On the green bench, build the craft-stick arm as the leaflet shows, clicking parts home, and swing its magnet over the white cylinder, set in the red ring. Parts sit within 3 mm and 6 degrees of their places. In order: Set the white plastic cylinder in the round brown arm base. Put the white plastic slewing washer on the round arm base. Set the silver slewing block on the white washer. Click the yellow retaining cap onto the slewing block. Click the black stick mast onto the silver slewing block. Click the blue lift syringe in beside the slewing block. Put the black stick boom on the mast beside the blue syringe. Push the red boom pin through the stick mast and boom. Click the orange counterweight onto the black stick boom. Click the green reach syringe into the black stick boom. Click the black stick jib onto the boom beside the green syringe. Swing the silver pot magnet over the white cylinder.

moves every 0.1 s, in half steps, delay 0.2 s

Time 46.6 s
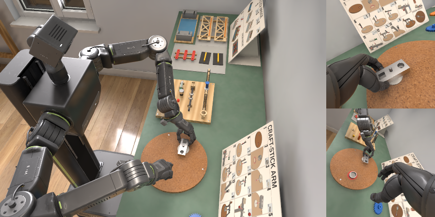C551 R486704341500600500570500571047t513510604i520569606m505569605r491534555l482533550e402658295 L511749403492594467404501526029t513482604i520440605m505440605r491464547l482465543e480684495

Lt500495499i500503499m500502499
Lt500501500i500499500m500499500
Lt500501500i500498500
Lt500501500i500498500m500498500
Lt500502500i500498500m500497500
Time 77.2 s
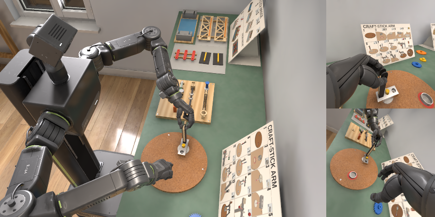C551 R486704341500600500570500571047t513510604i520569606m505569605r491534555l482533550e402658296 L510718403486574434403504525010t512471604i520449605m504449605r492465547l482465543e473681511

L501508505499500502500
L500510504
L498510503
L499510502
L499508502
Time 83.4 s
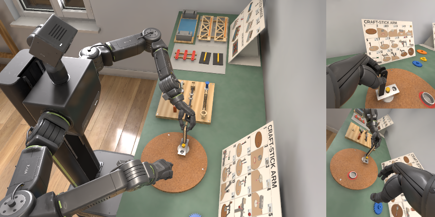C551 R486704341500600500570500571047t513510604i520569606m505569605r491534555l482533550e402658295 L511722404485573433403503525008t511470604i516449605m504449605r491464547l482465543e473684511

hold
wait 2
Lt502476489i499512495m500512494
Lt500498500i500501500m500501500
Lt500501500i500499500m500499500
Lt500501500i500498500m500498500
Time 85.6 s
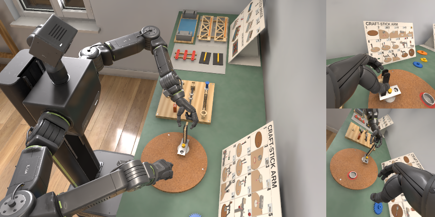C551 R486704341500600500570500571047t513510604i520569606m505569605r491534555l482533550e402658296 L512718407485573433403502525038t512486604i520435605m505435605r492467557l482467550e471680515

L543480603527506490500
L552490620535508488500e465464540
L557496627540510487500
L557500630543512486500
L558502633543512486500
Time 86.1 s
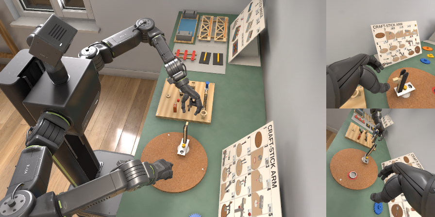C551 R486704341500600500570500571047t513510604i520569606m505569605r491534555l482533550e402658296 L520714428487584447404503529038t512486604i520435605m505435605r492467556l482467550e464673522

L558502633543512486500
L558504633543510486500
L557504630543510486500e485492514
L556506624541510485500e490490508
L551508617539510486500
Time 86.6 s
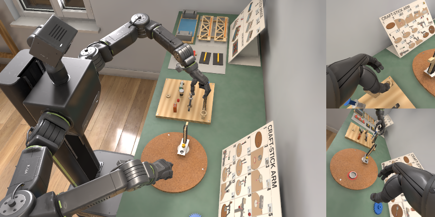C551 R486704341500600500570500571047t513510604i520569606m505569605r491534555l482533550e402658296 L531715451491595471407503537038t512486604i520435605m505435605r492467556l482467550e460672527

R497500501 L547514605536508487500
L538520588531508491500
L528528566524506491500
L518530544
L509522524509502496500
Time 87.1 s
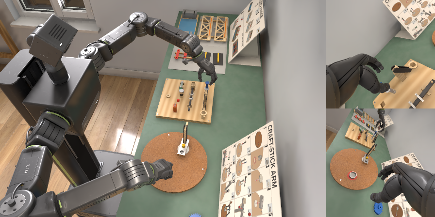C551 R486704341500600500570500571047t513510604i520569606m505569605r491534555l482533550e402658296 L541718473498600494410500543038t512486604i520435605m505435605r492467556l482467550e459672528

hold
hold
hold
hold
hold
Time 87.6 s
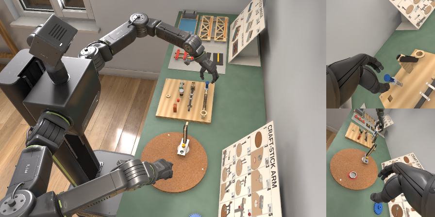C551 R486704341500600500570500571047t513510604i520569606m505569605r491534555l482533550e402658296 L543721477500600500410500544038t512486604i520435605m505435605r492467556l482467550e459673528

hold
L497498498
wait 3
L498516499
L498534499
L497550498
L497556498
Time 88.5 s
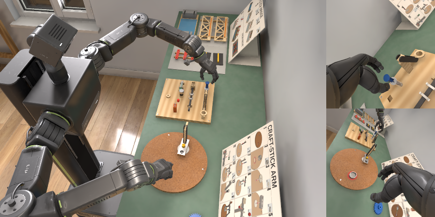C551 R486704341500600500570500571047t513510604i520569606m505569605r491534555l482533550e402658296 L542723477500600500410500544038t512486604i520435605m505435605r492467556l482467550e459673528

L498558499
L497560501
L497556501e510514492
L497546501e506508494
L497530501
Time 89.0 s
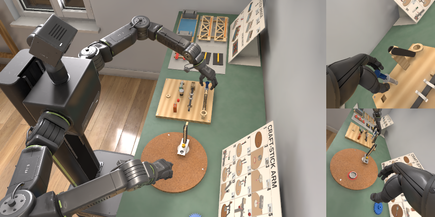C551 R486704341500600500570500571047t513510604i520569606m505569605r491534555l482533550e402658296 L542734477500600500410500544038t512486604i520435605m505435605r492467556l482467550e460677527

L497516501
hold
hold
hold
hold
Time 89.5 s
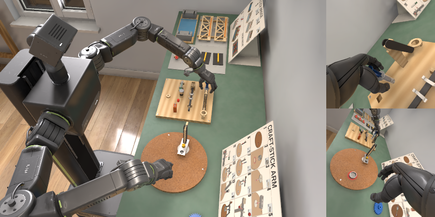C551 R486704341500600500570500571047t513510604i520569606m505569605r491534555l482533550e402658296 L542739477500600500410500544038t512486604i520435605m505435605r492467556l482467550e460678527

Lt500495500i500505500m500505500
hold
Li500505500m500505500
Lt500496500i500505500m500505500
Lt500497500i500505500m500505500
Lt500497500i500505500m500505500
Lt500496500i500505500m500505500
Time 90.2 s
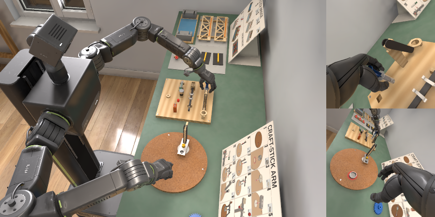C551 R486704341500600500570500571047t513510604i520569606m505569605r491534555l482533550e402658296 L542739477500600500410500544026t513480604i520442605m505442605r492467556l482467550e460678527

Lt500496500i500505500m500505500
Lt500496500i500505500m500506500
Lt500496500i500505500m500506500
Lt500496500i500505500m500506500
Lt500501500i500505500m500500499
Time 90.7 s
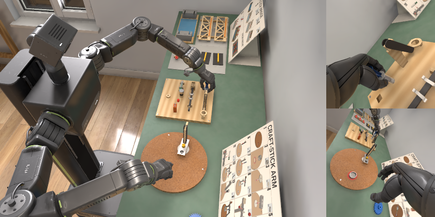C551 R486704341500600500570500571047t513510604i520569606m505569605r491534555l482533550e402658296 L542738477500600500410500544014t513476604i520449605m505450606r492467556l482467550e460678527

Lt500495499i500502499m500503498
Lt501488497i499504498m500506497r500500498l500500498
Lt502482494i499506497m500508496l501500498
Lt501486496i499505498m500507497r500500497
Lt501488496i499506498m499507497l501499498
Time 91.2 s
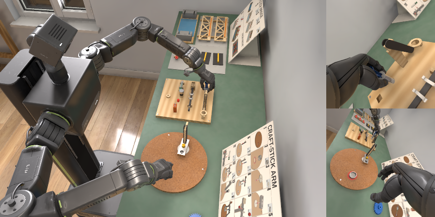C551 R486704341500600500570500571047t513510604i520569606m505569605r491534555l482533550e402658296 L542739477500600500410500544011t513474605i520451605m505451605r492467555l482467549e460678527

Lr500500497
Ll500500498
hold
Lr500500498l500500498
hold
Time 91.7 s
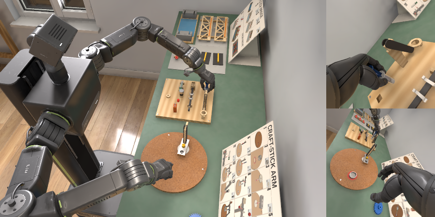C551 R486704341500600500570500571047t513510604i520569606m505569605r491534555l482533550e402658295 L542739477500600500410500544010t513473604i520451605m505451605r492467551l482467546e460678527

hold
L498490499r500499498l500499498
L498480499
L497468501
L497456501
L497436501r500499499l500499500
L498414499
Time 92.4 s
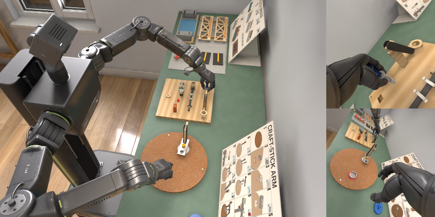C551 R486704341500600500570500571047t513510604i520569606m505569605r491534555l482533550e402658296 L542736477500600500410500544010t513473604i520451605m505451605r492466548l482466543e460677527

L498388499
L496370495
L490360485e499456495
L483360466t501487496i498508497m500507497r499499499e506448485
L471378439t501485495i498509496m500508496
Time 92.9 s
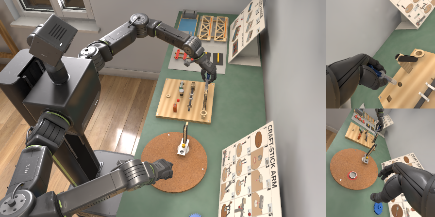C551 R486704341500600500570500571047t513510604i520569606m505569605r491534555l482533550e402658296 L542717477500600500410500544009t513473604i520451605m505452605r492465548l482465543e459671528

L461400409500502500500t502484494m500509496
L453430388
L448454373500504500500
L443470366e531462451
L441478365500504500500
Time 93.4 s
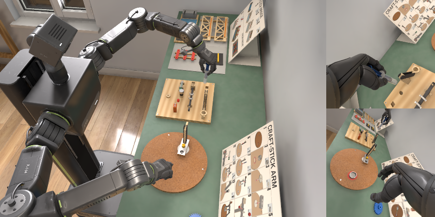C551 R486704341500600500570500571047t513510604i520569606m505569605r491534555l482533550e402658296 L537697462500600500410500544009t513473604i520452605m506452605r491464547l482465543e462663523

L439480364500504500500
L439482364499504502500
L440482362499504502500
L440482362497504501500e538464413
L440482362498506499500e535462407
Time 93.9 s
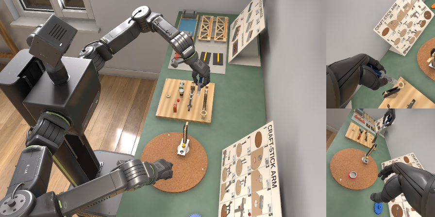C551 R486704341500600500570500571047t513510604i520569606m505569605r491534555l482533550e402658296 L526693436500600500411500546009t513473604i521452605m506452605r491464547l482465543e469656511

L440482362e530462399
L440484362500504500500e527466393
L441492365500504500500e525474389
L446516372e522486392
L449546386498504499500e522504401
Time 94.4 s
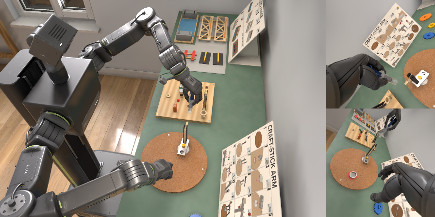C551 R486704341500600500570500571047t513510604i520569606m505569605r491534555l482533550e402658296 L515690409500600500413500549009t513473604i521452605m506452605r491464547l482465543e475649492

L461584414e523524423
L473614444e525544447
L486628473e524556468
L492630490e522560483
L496618500e519558488
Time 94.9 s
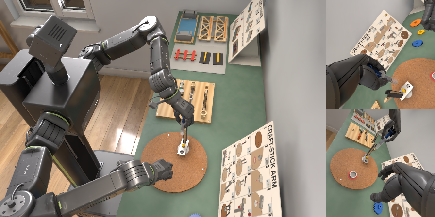C551 R486704341500600500570500571047t513510604i520569606m505569605r491534555l482533550e402658296 L508702390500600500414500550009t513473604i521452605m506452605r491464547l482465543e479653477

L496606502e516554493
L496588502e512546491
L496570502
L497544501
L498524503
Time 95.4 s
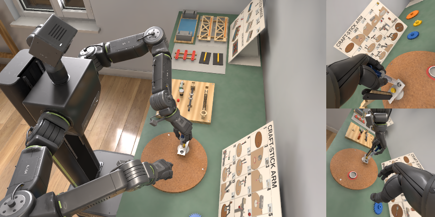C551 R486704341500600500570500571047t513510604i520569606m505569605r491534555l482533550e402658295 L507724389500600500414500551009t514473604i521452605m506452605r491464547l482465543e482662475

hold
hold
hold
hold
hold
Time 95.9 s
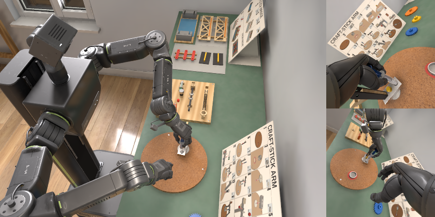C551 R486704341500600500570500571047t513510604i520569606m505569605r491534555l482533550e402658295 L507728389500600500414500551009t514473604i521452605m506452605r491464547l482465543e482664475

hold
hold
L500498504
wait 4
L498500503499500497500
L497502505501500491500
L497504505501500487500
L497508505
L498510503
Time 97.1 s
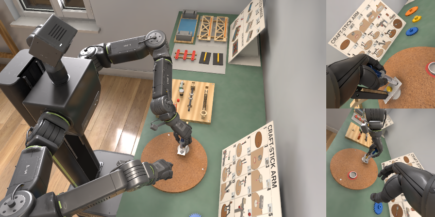C551 R486704341500600500570500571047t513510604i520569606m505569605r491534555l482533550e402658296 L507728390502600500414502551009t514473604i521452605m506452605r491464547l482465543e482664475

L498512503t500484495i497509497
L499512502
L499512502
L499512502
L499512502
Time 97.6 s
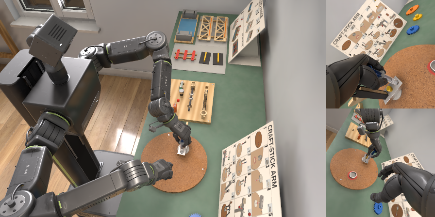C551 R486704341500600500570500571047t513510604i520569606m505569605r491534555l482533550e402658296 L507730390506600500414505551009t513473604i519451605m506452605r491464547l482465543e483666475

L498514503
L498514503
hold
L499506502
hold
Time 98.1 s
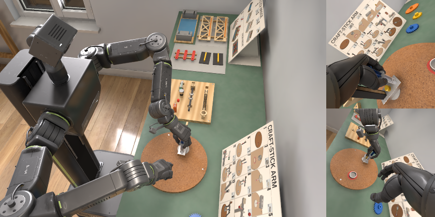C551 R486704341500600500570500571047t513510604i520569606m505569605r491534555l482533550e402658296 L507733390506600500414505551009t513473604i519451605m506452605r491464547l482465543e483667475

hold
hold
L498504503t501480492i499511495m499510494
L498508503t503469484i498517492m498516491
L498512503t504464480i497519490m498518489
L499514502t505464480i495519491m498519489
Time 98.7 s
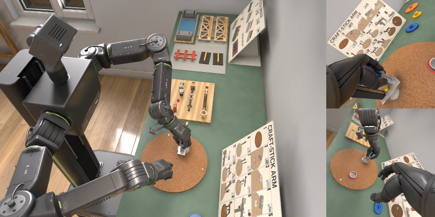C551 R486704341500600500570500571047t513510604i520569606m505569605r491534555l482533550e402658296 L507734390506600500414505551009t513473604i520452605m506452605r491464547l482465543e483668475

L499518502i493516492m497521488
L499520502i495518492
Li496519491
hold
L500512504
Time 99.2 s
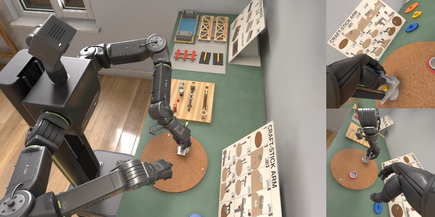C551 R486704341500600500570500571047t513510604i520569606m505569605r491534555l482533550e402658296 L507735390507600500414506551007t511471603i520452605m504451605r491464547l482465543e483669474

L500506504
L500500504e499494497
L500496504e498490499
hold
L498496503
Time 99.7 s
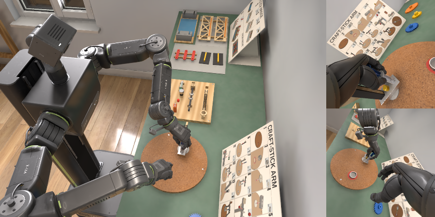C551 R486704341500600500570500571047t513510604i520569606m505569605r491534555l482533550e402658296 L507735390506600500414505551006t512471603i521453605m505452606r491464547l482465543e483668474

hold
Lt505467482i495516492m499518489
Lt504474489i496512495m500515492l500500499
hold
hold
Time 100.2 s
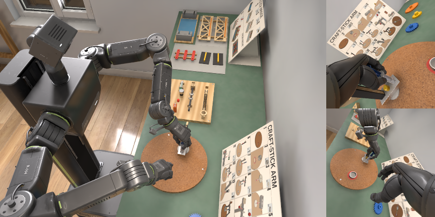C551 R486704341500600500570500571047t513510604i520569606m505569605r491534555l482533550e402658296 L507734390506600500414505551007t512471603i521453605m505452606r491464547l482465543e483667474

Lt503476489i496516493m504509495
hold
hold
Lt500474487i493519491l500500501
Lt499471484i492521490m499510494
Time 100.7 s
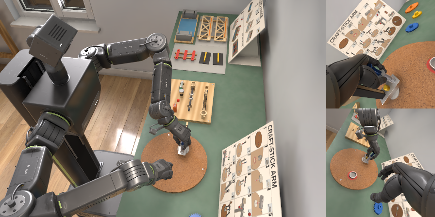C551 R486704341500600500570500571047t513510604i520569606m505569605r491534555l482533550e402658296 L507734390506600501414505550005t515470604i524450606m505456604r491464547l481465542e483667475

Lt499472485i492521490
Lt499486495i499511496m499504498
Lt499499500i502501500m500499500l500500499
Lt499500500i501499500m500498500
Lt500501500i501498500m500497500
